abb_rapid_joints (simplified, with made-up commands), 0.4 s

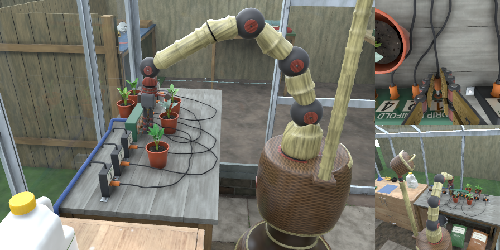R joints -5 22 20 79 0 56 2, 693 59 52, 7 0 -100, -6 100 0, 13. Torso joints 63. Base. Camera 343 1242 691, 13 -88 -45, -99 -15 0
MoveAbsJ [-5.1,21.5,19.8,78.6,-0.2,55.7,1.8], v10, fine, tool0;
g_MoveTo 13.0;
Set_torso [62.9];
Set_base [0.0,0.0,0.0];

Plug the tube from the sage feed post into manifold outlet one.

MoveAbsJ [-5.1,23.5,19.1,76.4,-0.2,56.7,1.8], v30, fine, tool0;
g_MoveTo 0.0;
Set_base [0.1,0.0,0.0];
